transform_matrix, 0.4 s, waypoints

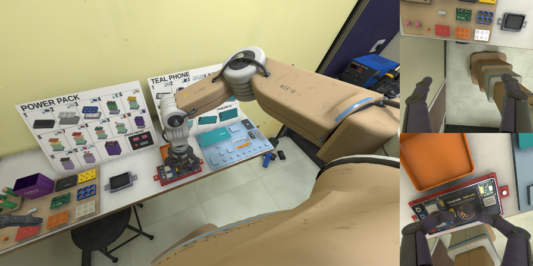R 389 -138 30, 0 0 -100, -49 -87 0, 37, tips 0 -27 130, 0 26 131. L 329 309 235, 0 0 -100, 0 -100 0, 126, tips 0 75 146, 0 -74 147. Base. Head -30 50. Camera 85 -38 619, 55 -33 -77, -51 -86 0
right matrix: 0.872 -0.490 -0.003 0.389 -0.490 -0.872 -0.002 -0.138 -0.002 0.003 -1.000 0.030; gripper: 0.037; thumb: 0.000 -0.027 0.130; index: 0.000 0.026 0.131
left matrix: 1.000 0.000 -0.002 0.329 0.000 -1.000 -0.001 0.309 -0.002 0.001 -1.000 0.235; gripper: 0.126; thumb: 0.000 0.075 0.146; index: 0.000 -0.074 0.147
base: 0.000 0.000 0.000
head: -0.531 0.868

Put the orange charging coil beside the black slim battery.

right matrix: 0.985 -0.170 -0.005 0.391 -0.170 -0.985 -0.006 -0.137 -0.004 0.006 -1.000 0.029; index: 0.000 0.027 0.131
left matrix: 1.000 0.000 -0.003 0.329 0.000 -1.000 -0.001 0.309 -0.003 0.001 -1.000 0.235
